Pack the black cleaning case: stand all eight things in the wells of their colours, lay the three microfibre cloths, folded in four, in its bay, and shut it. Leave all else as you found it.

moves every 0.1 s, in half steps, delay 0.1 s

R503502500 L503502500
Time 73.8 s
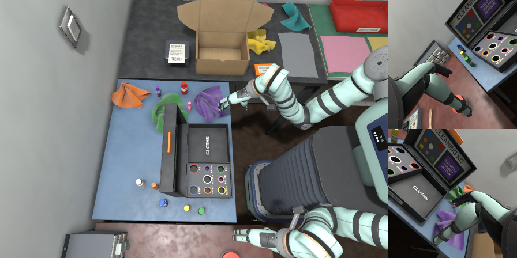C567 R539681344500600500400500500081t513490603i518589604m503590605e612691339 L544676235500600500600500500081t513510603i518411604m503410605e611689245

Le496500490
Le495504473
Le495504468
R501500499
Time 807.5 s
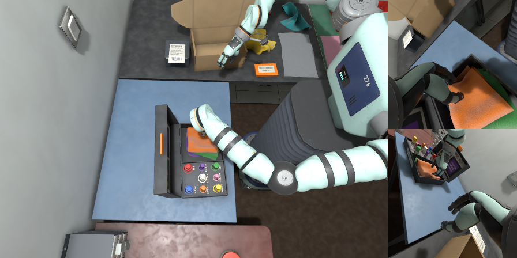C567 R536679395493600495418492443029t513519605i517560605m504560605e597610468 L510701329503595470509470405030t513482605i518439605m504439605e561645271

L503472494510498501500
L503468491510496501500
L504464487510494501500
L505460483513492501500e503480465
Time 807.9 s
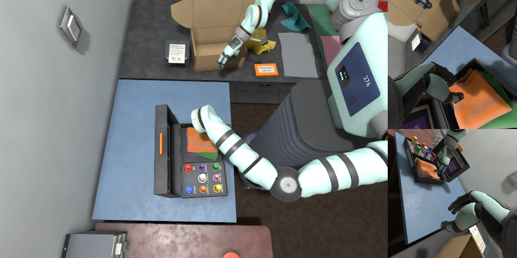C567 R536679395493600495418492443029t513519605i517560605m504560605e597610468 L510696329502597475511475404030t513482605i518439605m504439605e562644266

L505458477513488501500
L505456472514486503500
L506452467514486503500
L506450464514486503500
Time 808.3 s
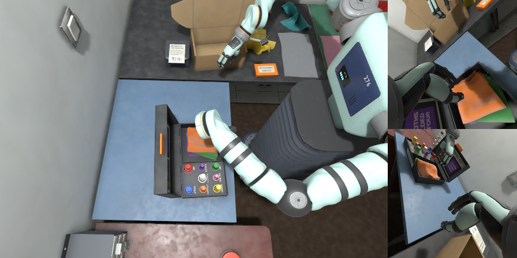C567 R536679395493600495418492443029t513519605i517560605m504560605e597610468 L511685324502599486520486403030t513482605i518439605m504439605e564640256

L505450463516484504500
L503450465516482504500
L501450465514484503500
L496450466513484504500
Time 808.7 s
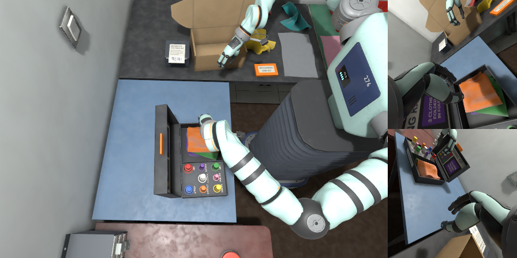C567 R536679395493600495418492443029t513519605i517560605m504560605e597610468 L512673317500600497532498405030t513482605i518439605m504439605e569637244

L494450466514482505500
L491450466514482505500
L489450468513482507500
L488452469513482507500
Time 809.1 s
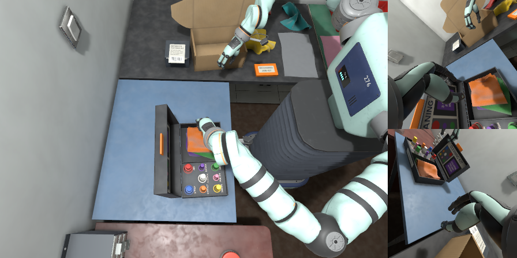C567 R536679395493600495418492443029t513519605i517560605m504560605e597610468 L510662310496600508544509411030t513482605i518439605m504439605e574633237

L489458471511484505500
L492464476510488504500
L495476485507492504500
L498486490503494503500
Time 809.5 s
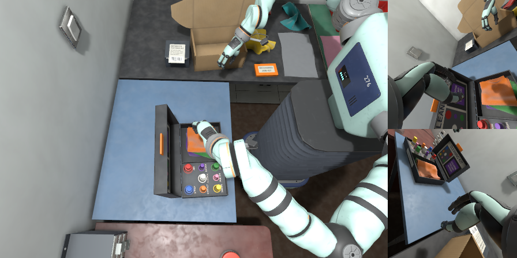C567 R536679395493600495418492443029t513519605i517560605m504560605e597610468 L507652304490598515554519418030t513482605i518439605m504439605e577630232

hold
L501500499
hold
hold
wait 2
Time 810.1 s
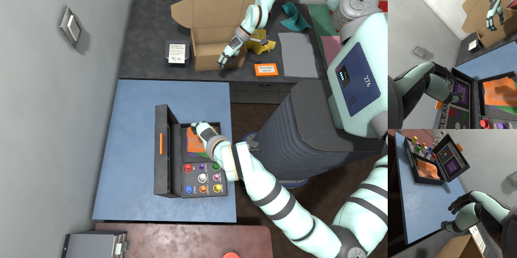C567 R536679395493600495418492443029t513519605i517560605m504560605e597610468 L506650303488598516556520420030t513482605i518439605m504439605e578629231

L501502501
hold
hold
L503500500
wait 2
L500502500500496500500t500499500
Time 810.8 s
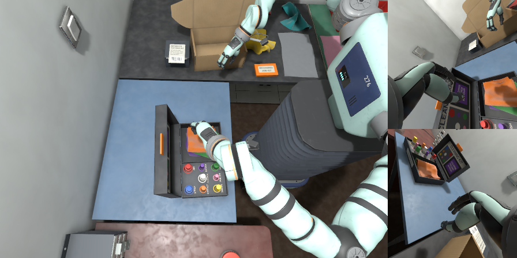C567 R536679395493600495418492443029t513519605i517560605m504560605e597610468 L506650303488598516556520420030t513482605i518439605m504439605e578629231

L494502500501492499500t500493499i500504500m500502500
L487502499500488497500t500498500i500502500
L482504499497482494500t500495499i500503500
L476504499497476494500t501487497i500508498m500505499
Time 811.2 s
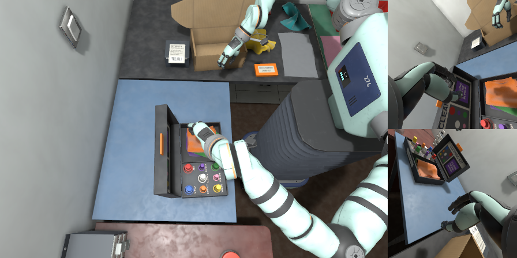C567 R536679395493600495418492443029t513519605i517560605m504560605e597610468 L504650303489598515562519424025t513478604i518441605m504441605e577629232

L470504499497472494500t500498500i500502500m500501500
L467504499496472493500t500503500i500499500
L469504501494470494500t499508502
L469504498494470494500
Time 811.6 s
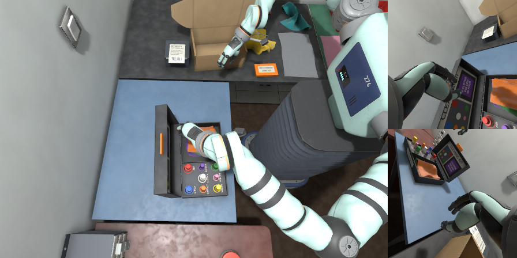C567 R536679395493600495418492443029t513519605i517560605m504560605e597610468 L497651302492599511578513438020t513475604i518444605m504443605e573626236

L469504498496470493500
L469504498496470493500
L469502498497470494500
L469504498497470494500
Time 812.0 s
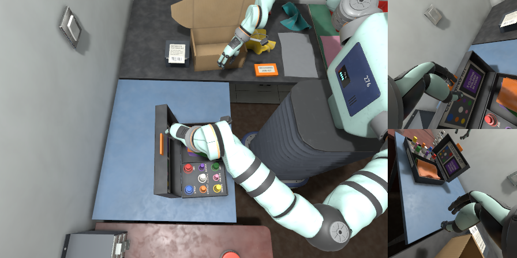C567 R536679395493600495418492443029t513519605i517560605m504560605e597610468 L489652302496600506590506458025t512479605i518442605m504442605e569623242

L469506498494472494500
L467504499494472494500
L469504501496470493500
L470504499496470493500
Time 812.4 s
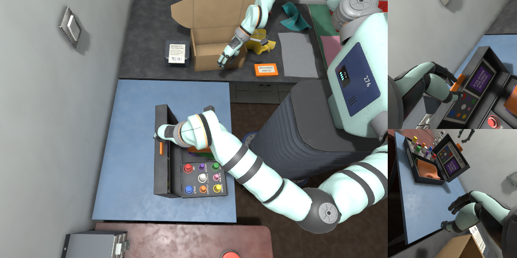C567 R536679395493600495418492443029t513519605i517560605m504560605e597610468 L482652301500600503597501476025t512479605i518442605m504442605e564620250

L469504498496472493500
L472504498496474496500
L480504498497478497500
L487502499497486497500
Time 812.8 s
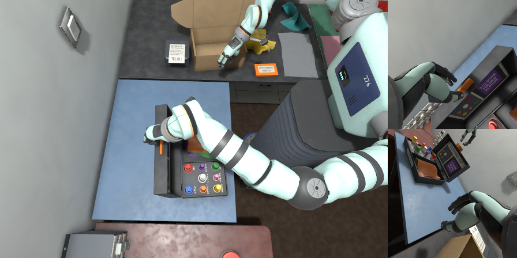C567 R536679395493600495418492443029t513519605i517560605m504560605e597610468 L475653301506600501600494500025t512479605i518442605m504442605e559618261

L493502499499492499500
hold
hold
hold
hold
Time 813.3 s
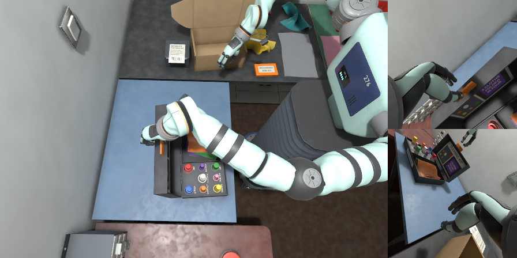C567 R536679395493600495418492443029t513519605i517560605m504560605e597610468 L473653301507600501600493505025t512479605i518442605m504442605e558617266

hold
hold
L503500497
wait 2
L504504498
L504506498
L506510497
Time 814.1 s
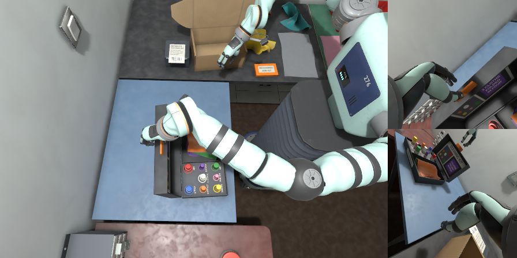C567 R536679395493600495418492443029t513519605i517560605m504560605e597610468 L473654301507600501600493505025t512479605i518442605m504442605e558617265

L507516498
L507520498
L508520500
L508518500
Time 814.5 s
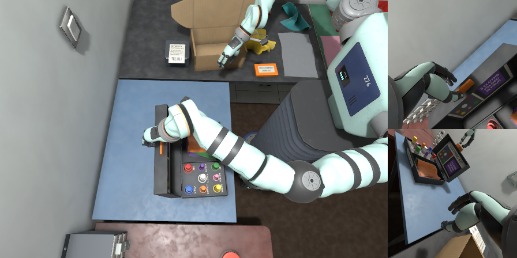C567 R536679395493600495418492443029t513519605i517560605m504560605e597610468 L473657301507600501600493505025t512479605i518442605m504442605e558619264

L507516498
L507512498
L504508498
hold
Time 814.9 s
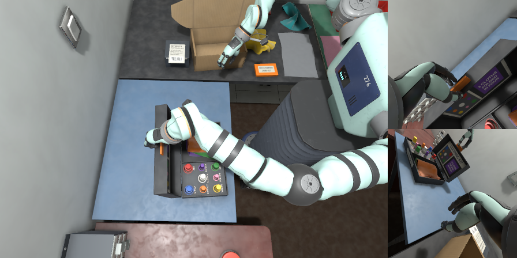C567 R536679395493600495418492443029t513519605i517560605m504560605e597610468 L475660301507600501600493505025t512479605i518442605m504442605e559621263

hold
hold
Lt500493499i500504500m500504500
hold
Lm500505500
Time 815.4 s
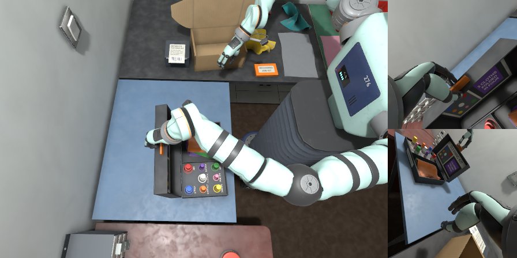C567 R536679395493600495418492443029t513519605i517560605m504560605e597610468 L474660301507600501600493505021t512477605i518444605m504444605e559621263

Lt500496500i500504500m500505500
Li500504500m500505500
Lt500497500i500504500m500505500
Lt500497500i500504500m500505500
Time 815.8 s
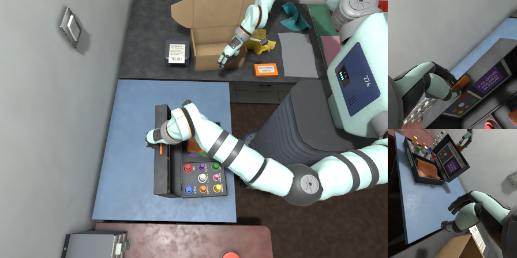C567 R536679395493600495418492443029t513519605i517560605m504560605e597610468 L474660301507600501600493505011t513472604i518448605m504449605e559621263

Lt500496500i500504500m500505500
Li500504500m500503500
Lt500496500i500504500m500499500
Lt500501500i500505500
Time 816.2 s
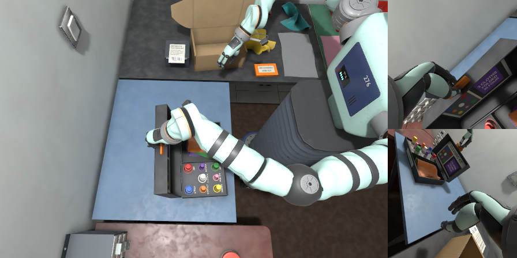C567 R536679395493600495418492443029t513519605i517560605m504560605e597610468 L474660301507600501600493505004t513469604i518452605m503453606e559621263

Lt500497499i500502499m500503499
Lt501493497i500504497m500505498
Lt501489496i499505497m500505498
Lt501490497
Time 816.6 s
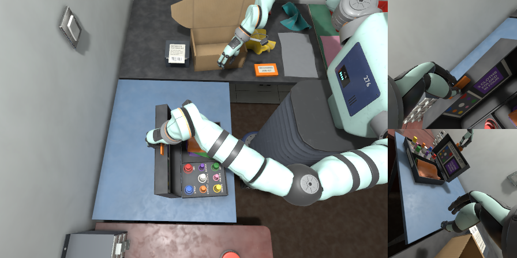C567 R536679395493600495418492443029t513519605i517560605m504560605e597610468 L474660301507600501600493505003t513469604i518453605m503453605e559621263

hold
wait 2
L507500498499500501500
L513498498499500504500
L518496498500500508500
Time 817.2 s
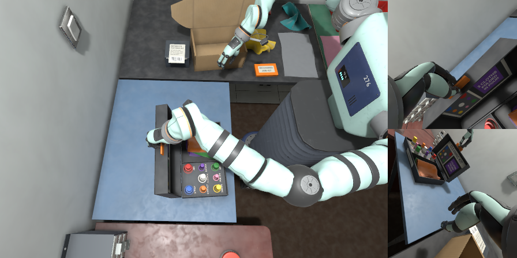C567 R536679395493600495418492443029t513519605i517560605m504560605e597610468 L475660301506600500600494505002t513468604i517453605m503453605e559621263

L525496499500500511500
L532496498500500511500
L535496498499500513500
L537498499499500516500
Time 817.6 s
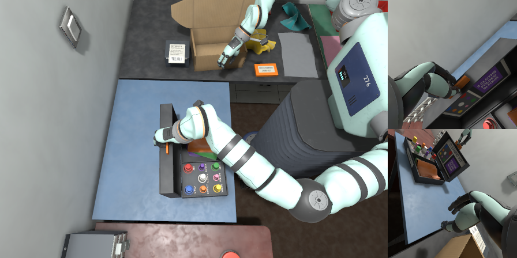C567 R536679395493600495418492443029t513519605i517560605m504560605e597610468 L480659301497600500600503505002t513468604i517453605m503453605e562621255

L537500499500500514500e516496466
L537500499500500514500
L537502499500500514500
L537504499500500514500
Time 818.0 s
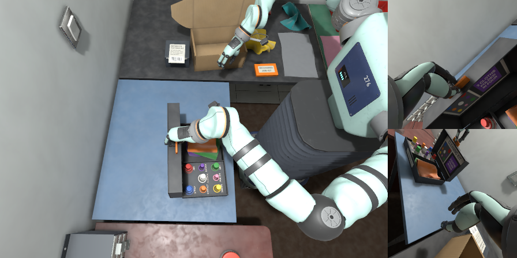C567 R536679395493600495418492443029t513519605i517560605m504560605e597610468 L487658302485599499599515505002t513468604i517453605m503453605e566621246

L537506499499500516500
L537506499499500516500
L535508501500500514500
L534510499500500514500
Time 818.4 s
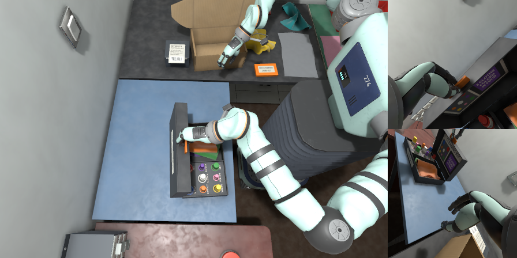C567 R536679395493600495418492443029t513519605i517560605m504560605e597610468 L495659302473596498596527505002t513468604i517453605m503453605e569622240

L534510499500500514500
L535512501499500516500
L535514501499500516500
L534514499500498514500
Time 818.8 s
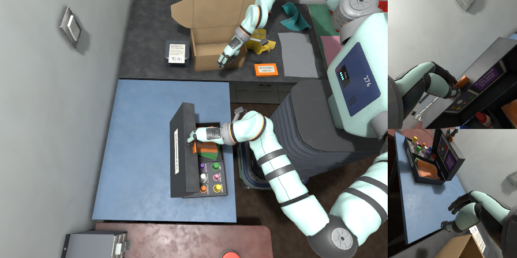C567 R536679395493600495418492443029t513519605i517560605m504560605e597610468 L502661302461592498592539504002t513468604i517453605m503453605e573626237

L532516498500498514500e508514491
L531518499499500516500e508514491
L533518501497500514500
L531520499499500516500
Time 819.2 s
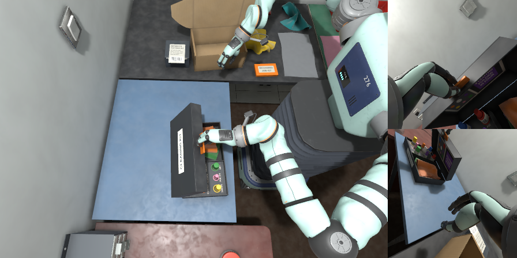C567 R536679395493600495418492443029t513519605i517560605m504560605e597610468 L508663303452588498587548505002t513468604i517454605m503453605e575630234

L531522499499500516500
L531522499499500516500t500491497
L528522499499500516500
L523522499499500513500
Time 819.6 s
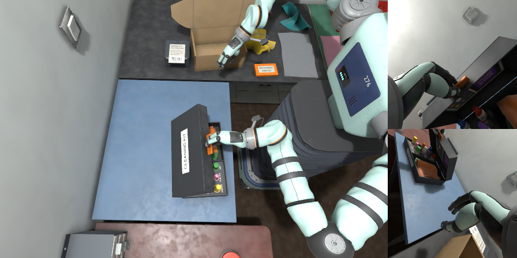C567 R536679395493600495418492443029t513519605i517560605m504560605e597610468 L515667303440580497580560504002t513468604i517454605m503453605e578636233

L520520500500500511500
L516516498500500508500
L508510500
L503506500499500501500
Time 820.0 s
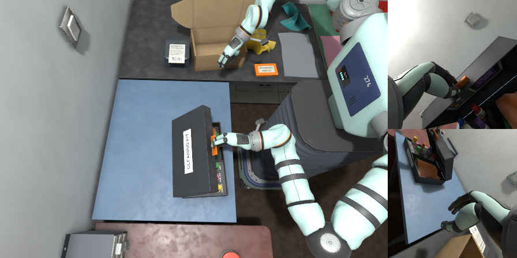C567 R536679395493600495418492443029t513519605i517560605m504560605e596610468 L519670303434575497575566504002t512468604i517454605m503453605e580642232

hold
hold
L503506497501498501500
L507510498500498503500
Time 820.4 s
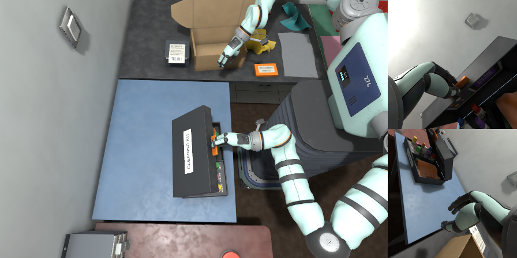C567 R536679395493600495418492443029t513519605i517560605m504560605e596610468 L519670303434575497575566503002t512468604i517454605m503453605e580643233

L511514500499500507500e501506501
L516518498500500511500
L518522498500500514500
L523526499499500516500
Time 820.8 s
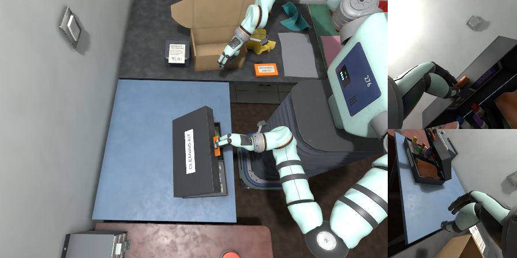C567 R536679395493600495418492443029t513519605i517560605m504560605e596610468 L522673303429570496570571504002t512468604i517454605m503454605e581645233

L523528499499500516500
L521530498499500516500
L520532500499500516500
L520532500499500516500
